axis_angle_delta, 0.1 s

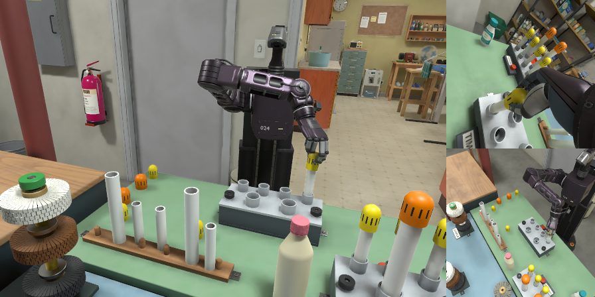R 464 93 1111, 2 0 -100, 89 46 2, 26, tips 14 20 104, 18 59 105, 1 58 104, -8 36 47, -18 35 43. Base. Camera 1281 -122 1451, -93 -6 -37, -8 100 3

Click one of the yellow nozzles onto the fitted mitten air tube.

position: 0.0 -0.1 -1.6; rotation: -0.52 0.84 -0.15 0.7; gripper: 1.1; thumb: 0.4 4.0 -2.0; index: -0.1 -2.3 -0.8; middle: 0.3 -2.0 -0.9; ring: 0.0 0.0 0.0; little: 0.0 0.0 0.0
base: 0.0 0.0 0.0
